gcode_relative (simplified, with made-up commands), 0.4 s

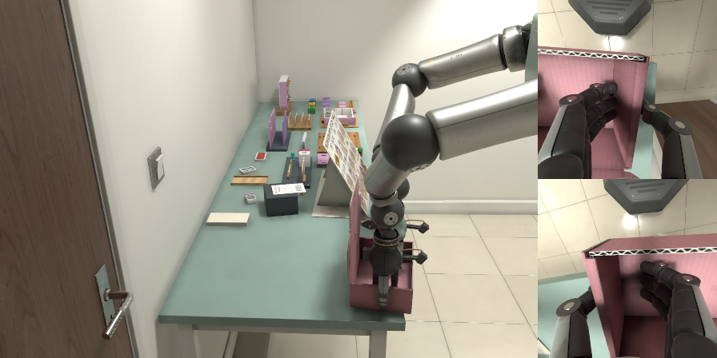R 422 -94 22, 1 -7 -100, 0 100 -7, 39, tips 0 -31 145, 23 27 146, 0 26 146, -23 25 146. L 433 107 37, -1 3 -100, 3 100 3, 25, tips 0 20 144, 23 -22 147, 0 -23 147, -23 -22 147. Base. Camera 429 1162 814, 24 -89 -40, -97 -24 -5

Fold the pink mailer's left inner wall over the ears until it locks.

T1 G91 G1 X0.1 Y-0.8 Z-0.1 A0.0 B0.0 C0.0 S38.8
T2 G91 G1 X0.0 Y-0.9 Z-0.5 A3.3 B-0.3 C0.0 S24.7
T2 M100 (thumb) 0.0 1.2 -0.2
